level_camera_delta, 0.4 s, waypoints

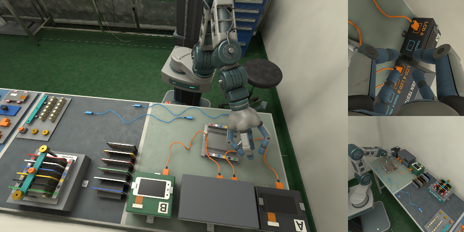R 270 563 218, 32 67 -67, -43 -53 -73, 43, tips 0 -32 157, 31 0 157, 0 31 158, -31 0 157. Base. Camera 689, 0 84 54, 100 0 0

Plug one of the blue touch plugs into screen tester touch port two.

R397501577503449502501t500500500i500500500m500500500r500500500 B500500500
